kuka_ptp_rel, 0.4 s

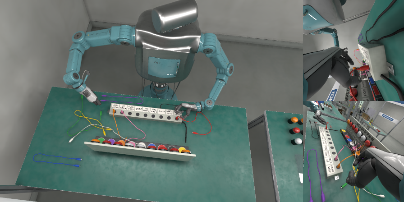R joints -13 72 19 106 105 -69 -31, 370 -396 189, -16 20 -97, 76 65 1, 9, tips 18 30 106, 18 65 108, 7 44 74. L joints -3 41 -20 105 117 -48 -153, 382 137 85, 72 -55 -43, 49 83 -25, 11, tips 18 -28 107, 18 -65 108, 6 -44 73. Torso joints 353. Base. Camera 841 -40 1293, -42 -1 -91, -10 99 3

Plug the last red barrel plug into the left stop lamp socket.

R: PTP_REL {A1 0.26, A2 0.12, A3 -0.38, A4 -0.17, A5 0.09, A6 0.10, A7 -0.07}
L: PTP_REL {A1 0.28, A2 15.83, A3 3.14, A4 11.21, A5 -5.17, A6 9.50, A7 24.34}
L: GRIP(9.6)
L: SET_middle({middle_x 0.0, middle_y 1.0, middle_z 1.1})
